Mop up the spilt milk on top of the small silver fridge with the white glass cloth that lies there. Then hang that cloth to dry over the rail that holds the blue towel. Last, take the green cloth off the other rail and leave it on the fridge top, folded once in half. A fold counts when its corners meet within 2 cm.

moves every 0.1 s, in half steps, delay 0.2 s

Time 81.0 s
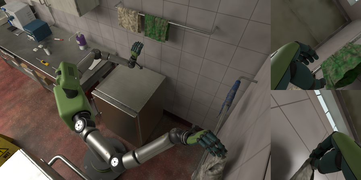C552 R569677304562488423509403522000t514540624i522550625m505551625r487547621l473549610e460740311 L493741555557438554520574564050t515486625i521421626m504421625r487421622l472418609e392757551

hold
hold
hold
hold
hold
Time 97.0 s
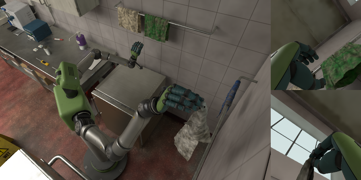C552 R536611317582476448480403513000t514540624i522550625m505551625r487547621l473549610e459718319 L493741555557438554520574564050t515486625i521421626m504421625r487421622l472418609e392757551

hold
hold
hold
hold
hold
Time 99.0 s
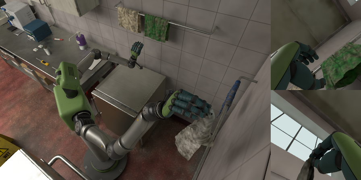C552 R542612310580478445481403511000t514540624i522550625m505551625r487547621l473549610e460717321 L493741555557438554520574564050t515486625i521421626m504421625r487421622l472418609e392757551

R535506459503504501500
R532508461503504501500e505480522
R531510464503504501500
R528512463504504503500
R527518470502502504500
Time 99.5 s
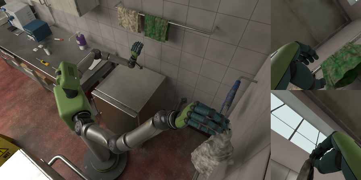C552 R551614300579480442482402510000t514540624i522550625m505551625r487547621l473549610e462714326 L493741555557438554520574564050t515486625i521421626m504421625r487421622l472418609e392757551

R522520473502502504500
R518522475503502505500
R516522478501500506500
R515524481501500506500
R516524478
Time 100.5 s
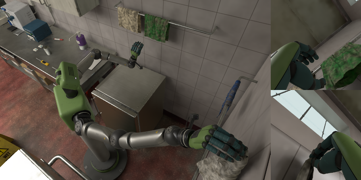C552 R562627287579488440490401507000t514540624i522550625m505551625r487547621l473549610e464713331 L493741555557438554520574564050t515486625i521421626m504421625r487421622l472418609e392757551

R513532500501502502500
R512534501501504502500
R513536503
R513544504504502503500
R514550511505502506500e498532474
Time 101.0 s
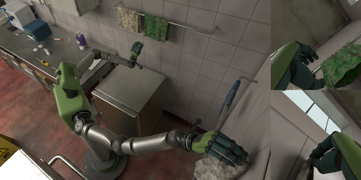C552 R565635286578490438492401506000t514540624i522550625m505551625r487547621l473549610e466719327 L493741555557438554520574564050t515486625i521421626m504421625r487421622l472418609e392757551

R515556521507502510500e495532473
R515562526511502512500e497532477
R517568529513502516500e497530481
R517568529513502516500
R515564528512502514500
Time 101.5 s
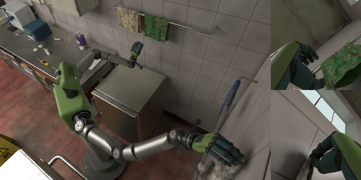C552 R569651291577501436500400499000t514540624i522550625m505551625r487547621l473549610e465729320 L493741555557438554520574564050t515486625i521421626m504421625r487421622l472418609e392757551

R515566528513502516500
R515566528513502516500
R514562527512502514500
R510562524514502513500
R506562520514504515500
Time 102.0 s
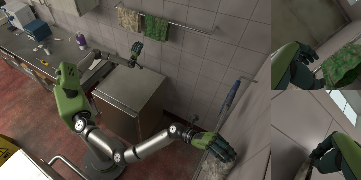C552 R574672299574520436515402486000t514540624i522550625m505551625r487547621l473549610e465736317 L493741555557438554520574564050t515486625i521421626m504421625r487421622l472418609e392757551

R502560517513504516500e496506493
R501560515513504516500
R497556513512504514500
R497558513512504514500
R496550509511504512500
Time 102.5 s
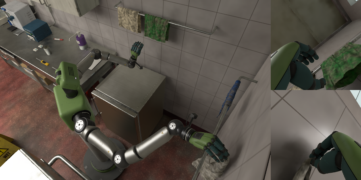C552 R574688304568536437527407475000t514540624i522550625m505551625r487547621l473549610e465739316 L493741555557438554520574564050t515486625i521421626m504421625r487421622l472418609e392757551

R497536508509502509500
R498520505505500506500
hold
hold
hold
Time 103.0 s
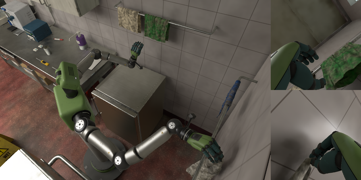C552 R573699306564547438534412468000t514540624i522550625m505551625r487547621l473549610e464741315 L493741555557438554520574564050t515486625i521421626m504421625r487421622l472418609e392757551

hold
hold
hold
hold
hold
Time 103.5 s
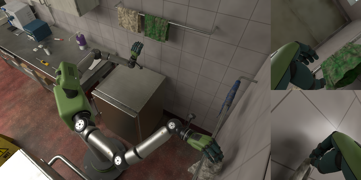C552 R573698306563547438534412468000t514540624i522550625m505551625r487547621l473549610e464741315 L493741555557438554520574564050t515486625i521421626m504421625r487421622l472418609e392757551

hold
hold
hold
hold
hold
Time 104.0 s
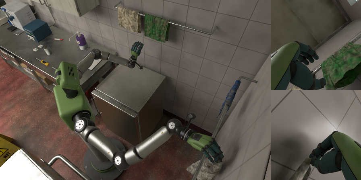C552 R573698306563547439534412468000t514540624i522550625m505551625r487547621l473549610e464741315 L493741555557438554520574564050t515486625i521421626m504421625r487421622l472418609e392757551

hold
hold
hold
hold
hold
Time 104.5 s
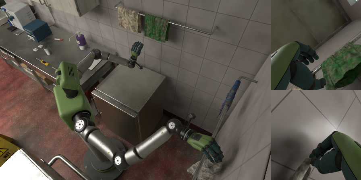C552 R573698306563547439534412468000t514540624i522550625m505551625r487547621l473549610e464741315 L493741555557438554520574564050t515486625i521421626m504421625r487421622l472418609e392757551

hold
hold
hold
hold
hold
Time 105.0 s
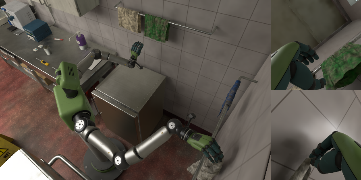C552 R573698306563547439534412468000t514540624i522550625m505551625r487547621l473549610e464741315 L493741555557438554520574564050t515486625i521421626m504421625r487421622l472418609e392757551

hold
hold
hold
hold
hold
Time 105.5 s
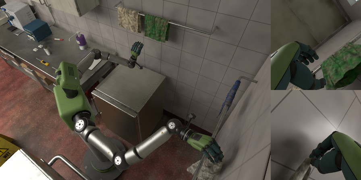C552 R573698306563547438534412468000t514540624i522550625m505551625r487547621l473549610e464741315 L493741555557438554520574564050t515486625i521421626m504421625r487421622l472418609e392757551

hold
hold
hold
hold
R488504511496504502500
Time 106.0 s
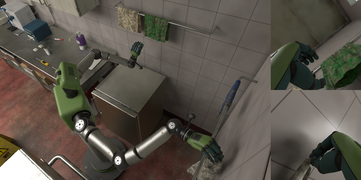C552 R573698306563547439534412468000t514540624i522550625m505551625r487547621l473549610e464741315 L493741555557438554520574564050t515486625i521421626m504421625r487421622l472418609e392757551

R474508520492506502500
R465510527488506504500
R458512528488508506500
R458514533488508506500
R460518532486510507500
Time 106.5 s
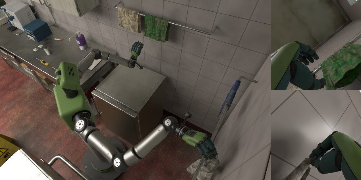C552 R567700310560544433535410472000t514540624i522550625m505551625r487547621l473549610e463743313 L493741555557438554520574564050t515486625i521421626m504421625r487421622l472418609e392757551

R461522529486510507500
R463526528486508507500e487504489
R466532526486508507500e486504487
R468536525486508507500
R473542523487506509500
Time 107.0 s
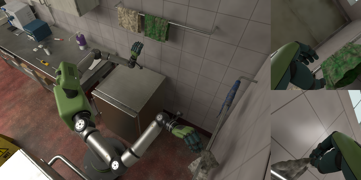C552 R556706318552537423538409482000t514540624i522550625m505551625r487547621l473549610e460745309 L493741555557438554520574564050t515486625i521421626m504421625r487421622l472418609e392757551

R476544519487506509500
R479548515487506509500
R480550515487506509500
R486550512487506509500
R489552510487504509500
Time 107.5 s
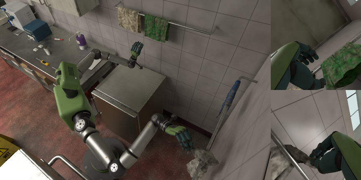C552 R548718323544530416544411491000t514540624i522550625m505551625r487547621l473549610e457748307 L493741555557438554520574564050t515486625i521421626m504421625r487421622l472418609e392757551

R495552507489504510500
R499550503489504510500
R504548498491502509500
R508548494491502509500
R512546492492502511500
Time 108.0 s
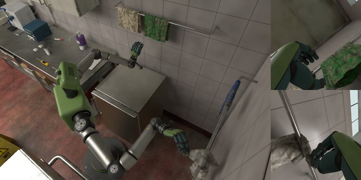C552 R546732325539524411552414500000t514540624i522550625m505551625r487547621l473549610e456751305 L493741555557438554520574564050t515486625i521421626m504421625r487421622l472418609e392757551

R515544490494500510500
R517544489493500508500
R517542489493500508500
R517542489496500509500
R516542487496500509500e501498502
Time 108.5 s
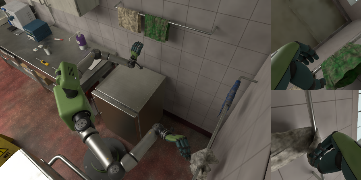C552 R550744322536520409559419506000t514540624i522550625m505551625r487547621l473549610e455754305 L493741555557438554520574564050t515486625i521421626m504421625r487421622l472418609e392757551

R515538490495500507500
R512528492495500507500
R506518495
hold
R500500500
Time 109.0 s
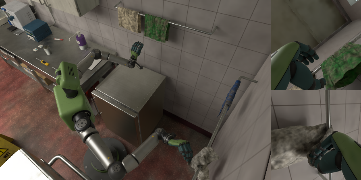C552 R554753319535518408564424509000t514540624i522550625m505551625r487547621l473549610e456754305 L493741555557438554520574564050t515486625i521421626m504421625r487421622l472418609e392757551

hold
hold
hold
hold
hold
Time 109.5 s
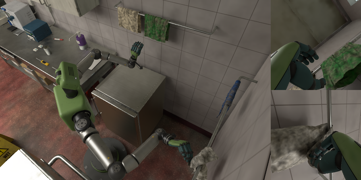C552 R554754319535518408564424509000t514540624i522550625m505551625r487547621l473549610e456754305 L493741555557438554520574564050t515486625i521421626m504421625r487421622l472418609e392757551

hold
hold
hold
hold
hold
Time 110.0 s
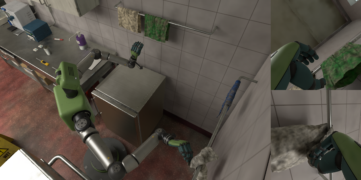C552 R554754319535518408564424509000t514540624i522550625m505551625r487547621l473549610e456754305 L493741555557438554520574564050t515486625i521421626m504421625r487421622l472418609e392757551

hold
hold
hold
hold
hold
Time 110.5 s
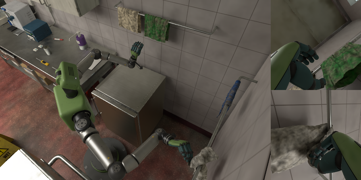C552 R554754319535518408564424509000t514540624i522550625m505551625r487547621l473549610e456754305 L493741555557438554520574564050t515486625i521421626m504421625r487421622l472418609e392757551

hold
hold
hold
hold
R502510499
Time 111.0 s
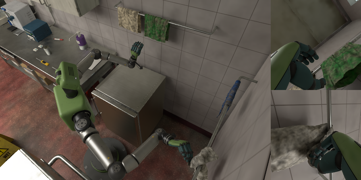C552 R554754319535518408564424509000t514540624i522550625m505551625r487547621l473549610e456754305 L493741555557438554520574564050t515486625i521421626m504421625r487421622l472418609e392757551

R502518499
R504524498
R504526498
R504524498
R504524498
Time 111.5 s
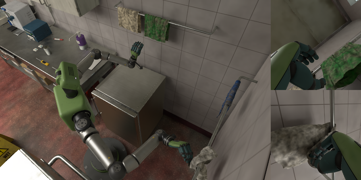C552 R554758319535518408564424509000t514540624i522550625m505551625r487547621l473549610e456755305 L493741555557438554520574564050t515486625i521421626m504421625r487421622l472418609e392757551

R504522498
R502520499
R500512500
hold
hold
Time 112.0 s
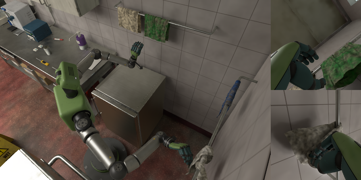C552 R555764319535518408564424509000t514540624i522550625m505551625r487547621l473549610e457756306 L493741555557438554520574564050t515486625i521421626m504421625r487421622l472418609e392757551

hold
hold
hold
hold
hold
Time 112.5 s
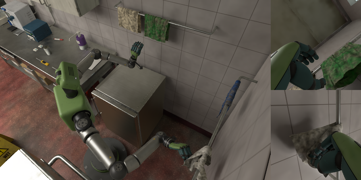C552 R555764319535518408564424509000t514540624i522550625m505551625r487547621l473549610e457756306 L493741555557438554520574564050t515486625i521421626m504421625r487421622l472418609e392757551

hold
hold
hold
hold
hold
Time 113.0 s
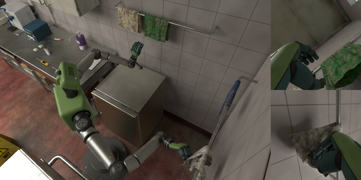C552 R555764319535518408564424509000t514540624i522550625m505551625r487547621l473549610e457756306 L493741555557438554520574564050t515486625i521421626m504421625r487421622l472418609e392757551

hold
hold
hold
hold
hold
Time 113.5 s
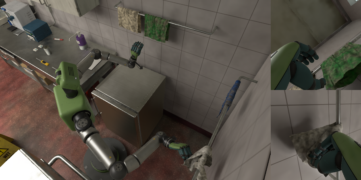C552 R555764319535518408564424509000t514540624i522550625m505551625r487547621l473549610e457756306 L493741555557438554520574564050t515486625i521421626m504421625r487421622l472418609e392757551

hold
hold
hold
hold
hold
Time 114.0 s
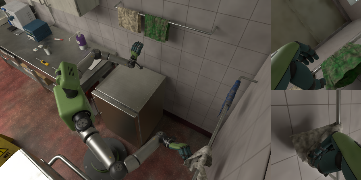C552 R555764319535518408564424509000t514540624i522550625m505551625r487547621l473549610e457756306 L493741555557438554520574564050t515486625i521421626m504421625r487421622l472418609e392757551

hold
hold
hold
hold
hold
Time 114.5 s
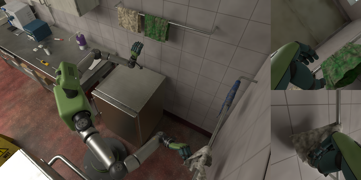C552 R555764319535518408564424509000t514540624i522550625m505551625r487547621l473549610e457756306 L493741555557438554520574564050t515486625i521421626m504421625r487421622l472418609e392757551

R503492496
R504484495
R506480495
R507478496
R504478495
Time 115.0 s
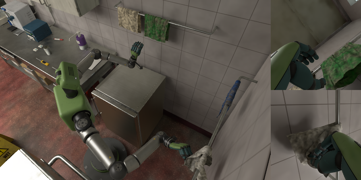C552 R556762318535518408564424509000t514540624i522550625m505551625r487547621l473549610e457756306 L493741555557438554520574564050t515486625i521421626m504421625r487421622l472418609e392757551

R504484495
R503492496
hold
hold
hold
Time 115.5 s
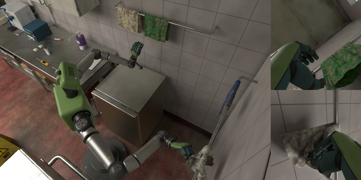C552 R557757317535518408564424509000t514540624i522550625m505551625r487547621l473549610e457755306 L493741555557438554520574564050t515486625i521421626m504421625r487421622l472418609e392757551

R500500500
hold
hold
R499498503
R488490508502500499500
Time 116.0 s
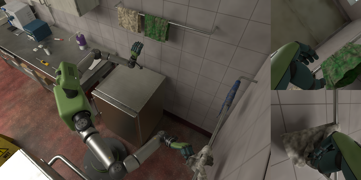C552 R557757317535518408564424509000t514540624i522550625m505551625r487547621l473549610e457755306 L493741555557438554520574564050t515486625i521421626m504421625r487421622l472418609e392757551

R479478515504500495500
R468468521506498495500
R464464525508498494500
R461460525508500494500
R465458525508498494500
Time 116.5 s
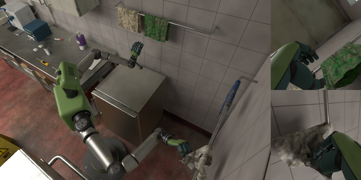C552 R552752321536521409562422507000t514540624i522550625m505551625r487547621l473549610e455755305 L493741555557438554520574564050t515486625i521421626m504421625r487421622l472418609e392757551

R468456521506498495500
R470452520506500495500
R473450518508498494500
R479448515508498494500
R481446512508500494500
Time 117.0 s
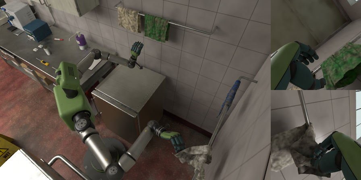C552 R542740327539525411557418502000t514540624i522550625m505551625r487547621l473549610e454753303 L493741555557438554520574564050t515486625i521421626m504421625r487421622l472418609e392757551

R484444513506498495500e505484504
R488444508505498493500e504482503
R490444503507498492500
R496448502508498494500
R500446500508498494500
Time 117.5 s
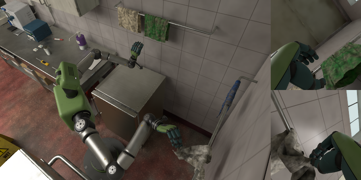C552 R538724330542529414551414497000t514540624i522550625m505551625r487547621l473549610e455750304 L493741555557438554520574564050t515486625i521421626m504421625r487421622l472418609e392757551

R504448498508498494500
R504448495508498494500
R506448495507498492500
R507450496505498493500
R504456495506500495500
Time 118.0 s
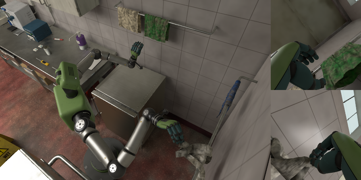C552 R539711329545532417547412491000t514540624i522550625m505551625r487547621l473549610e457747306 L493741555557438554520574564050t515486625i521421626m504421625r487421622l472418609e392757551

R503470496504500495500
R500498500500500500500
R496526502495500503500
R496546505494500505500
R496554505492502506500
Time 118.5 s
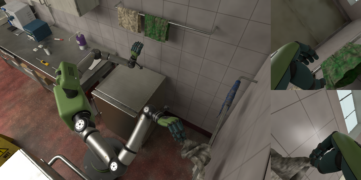C552 R539705329546534418545411489000t514540624i522550625m505551625r487547621l473549610e459745308 L493741555557438554520574564050t515486625i521421626m504421625r487421622l472418609e392757551

R496556505492502506500
R495556503492502506500
R498558501493502508500
R500558500493502508500
R504556500492502506500e493504495
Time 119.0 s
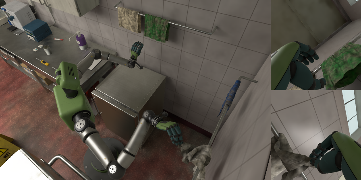C552 R538719330544530415549413495000t514540624i522550625m505551625r487547621l473549610e456749305 L493741555557438554520574564050t515486625i521421626m504421625r487421622l472418609e392757551

R507556496492502506500
R508552494494502505500
R510554493495502507500
R513552491494502505500
R515550490494502505500
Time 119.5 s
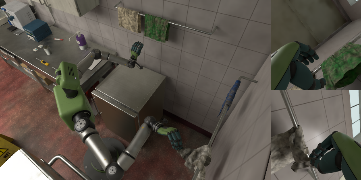C552 R539734329540526412555416500000t514540624i522550625m505551625r487547621l473549610e454752303 L493741555557438554520574564050t515486625i521421626m504421625r487421622l472418609e392757551

R519548488494502505500
R520544487494502505500
R520540487496500505500
R520536487496500505500
R521532485496502505500
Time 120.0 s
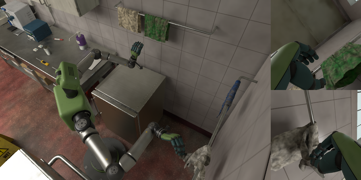C552 R545748325538523410559419504000t514540624i522550625m505551625r487547621l473549610e454754303 L493741555557438554520574564050t515486625i521421626m504421625r487421622l472418609e392757551

R524528485496502505500
R524526485496500505500
R523524484496500505500
R521522485496500505500
R522520486495500503500
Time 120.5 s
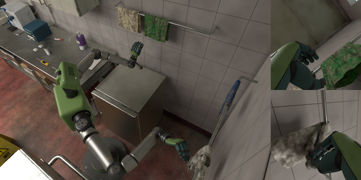C552 R550755321536521409562422507000t514540624i522550625m505551625r487547621l473549610e455755304 L493741555557438554520574564050t515486625i521421626m504421625r487421622l472418609e392757551

R522518486496500502500
R518516486497502504500
R510510493
hold
R500500500
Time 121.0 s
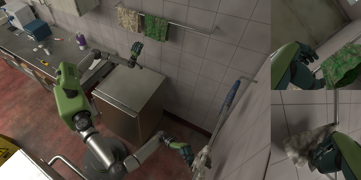C552 R556760318534518408564424509000t514540624i522550625m505551625r487547621l473549610e457756306 L493741555557438554520574564050t515486625i521421626m504421625r487421622l472418609e392757551

hold
hold
hold
hold
hold
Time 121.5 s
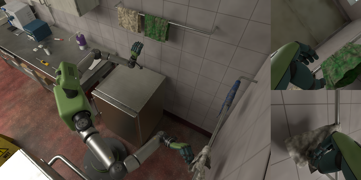C552 R556760318534518408564424509000t514540624i522550625m505551625r487547621l473549610e457756306 L493741555557438554520574564050t515486625i521421626m504421625r487421622l472418609e392757551

hold
hold
hold
hold
hold
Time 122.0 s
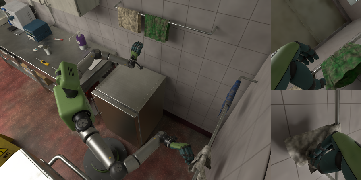C552 R556760318534518408564424509000t514540624i522550625m505551625r487547621l473549610e457756306 L493741555557438554520574564050t515486625i521421626m504421625r487421622l472418609e392757551

hold
hold
hold
hold
R500498500t505525488i498485494m500494497r499504501l498503500
